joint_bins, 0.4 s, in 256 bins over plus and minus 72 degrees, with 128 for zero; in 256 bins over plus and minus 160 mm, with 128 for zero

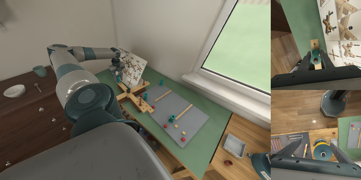R joints 112 48 -96 96 -74 99 -131, 604 -303 391, 0 0 -100, 0 100 0, 128. L joints 97 106 -113 90 88 -73 -97, 291 776 94, 0 0 -100, 99 13 0, 45. Torso joints 720. Base. Head 62 45. Camera 92 73 687, 33 62 -71, 88 -47 0

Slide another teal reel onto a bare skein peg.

128 128 128 128 128 128 128 255 128 129 134 130 127 122 128 89 128 128 128 128 128 128
